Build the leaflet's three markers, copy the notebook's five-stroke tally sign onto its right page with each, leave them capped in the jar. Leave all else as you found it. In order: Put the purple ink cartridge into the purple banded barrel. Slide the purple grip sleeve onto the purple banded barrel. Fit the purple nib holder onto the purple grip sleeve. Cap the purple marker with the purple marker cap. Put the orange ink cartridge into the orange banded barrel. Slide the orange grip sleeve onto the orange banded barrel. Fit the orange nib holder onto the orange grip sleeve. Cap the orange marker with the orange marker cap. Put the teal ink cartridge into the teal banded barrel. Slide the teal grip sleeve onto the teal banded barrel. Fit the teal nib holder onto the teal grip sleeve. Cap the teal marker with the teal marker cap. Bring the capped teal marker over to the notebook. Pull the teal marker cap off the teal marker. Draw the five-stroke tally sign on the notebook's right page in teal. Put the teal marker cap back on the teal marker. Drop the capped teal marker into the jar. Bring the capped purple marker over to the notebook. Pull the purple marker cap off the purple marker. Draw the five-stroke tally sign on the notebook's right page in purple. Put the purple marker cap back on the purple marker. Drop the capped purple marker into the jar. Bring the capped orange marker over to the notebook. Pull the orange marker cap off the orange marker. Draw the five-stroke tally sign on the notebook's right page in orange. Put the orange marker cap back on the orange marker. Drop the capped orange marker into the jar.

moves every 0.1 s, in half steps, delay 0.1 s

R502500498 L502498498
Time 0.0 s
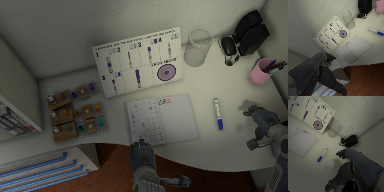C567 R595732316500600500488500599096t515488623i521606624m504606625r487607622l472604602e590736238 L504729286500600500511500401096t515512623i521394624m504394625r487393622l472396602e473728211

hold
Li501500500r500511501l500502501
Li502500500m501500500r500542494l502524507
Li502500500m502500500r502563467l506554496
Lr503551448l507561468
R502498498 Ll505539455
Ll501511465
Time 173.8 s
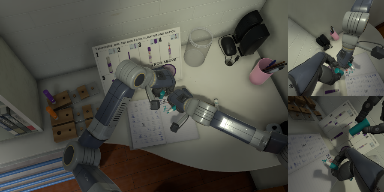C567 R535761347498600501444498583013t515533624i523562625m506561625r490543556l478542551e622712286 L521727345499600498411498455010t515468624i524443626m506443625r490457556l478458551e455715285

R522500478466526563500e541556429 L575536447499500497500
R520502477470526564500e531562420 L572534448499500497500
R519504475473526563500e519566411 L558528460499500496500
R519506475477526564500e503568402 L539518471
R518508472480526567500e484570391 L521510482
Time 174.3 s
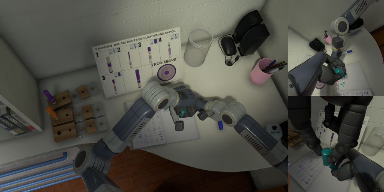C567 R538761341446582482466498594014t515532624i524561625m506561625r490543556l478542551e629725269 L538736333501600498411500455010t515468624i524443626m506443625r490457556l478458551e460722283

R518508472483526568500 L510506489
R516508472488526568500 L504502495
R514510471490526568500
R510510472494524563500
R507508473498520556500
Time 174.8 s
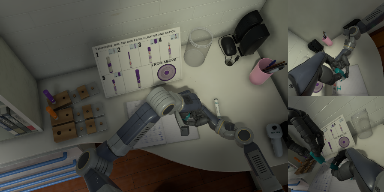C567 R541761334403524495495498600013t515532624i524561625m506561625r490543556l478542551e609745233 L541737331502600497411500455010t515468624i524443626m506443625r490457556l478458551e462723282

R505506479498516544500
R505504485499512529500
R503502491499506515500
R501500496500500506500
hold
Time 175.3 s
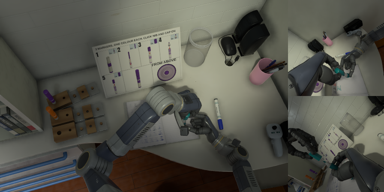C567 R543762330400495507507500600013t515532624i524561625m506561625r490543556l478542551e599746227 L541737331502600497411501455010t515468624i524443626m506443625r490457556l478458551e462723282

R499498497
hold
hold
R499498497
R497496497 L499498497
hold
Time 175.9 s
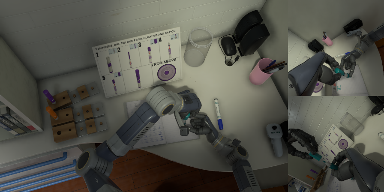C567 R542762330400494506506500600013t515532624i524561625m506561625r490543556l478542551e600746227 L541737331502600497411501455010t515468624i524443626m506443625r490457556l478458551e462723282

hold
hold
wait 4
R499502497501500504500 L497504497
R497506497501500509500 L494510498501500498500
R494508498501500511500t502513496m500493497 L492514497501500496500
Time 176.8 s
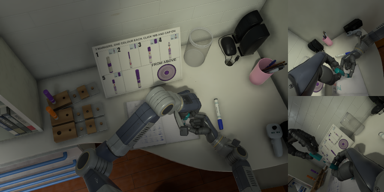C567 R542762330400493506506500600013t515532624i524561625m506561625r490543556l478542551e600746227 L540738331502600497411500455010t515468624i524443626m506443625r490457556l478458551e461723281

R496506499501500511500 L493514496
R498502499502500507500 L495520496
R501500498 L499526497
L501530498498500499500
L501528498
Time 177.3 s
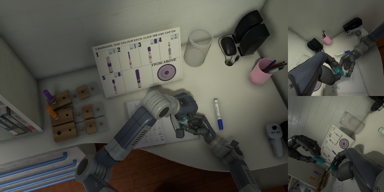C567 R541763330401486506506499600013t515532624i524561625m506561625r490543556l478542551e603746230 L539744331504600498411502455010t515468624i524443626m506443625r490457556l478458551e461728276

L501522498
L501512498
L501506498
hold
hold
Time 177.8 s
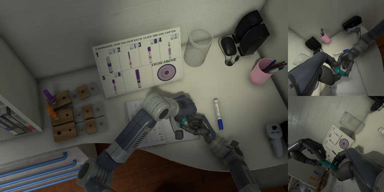C567 R541763330401486506506499600013t515532624i524561625m506561625r490543556l478542551e603746230 L539748331504600497411502455010t515468624i524443626m506443625r490457556l478458551e462729274

hold
L499502497t503479492i496516493m500507497
L499506497t503475490i496518492m500509496
L501510498
L501512498
Lt504475490
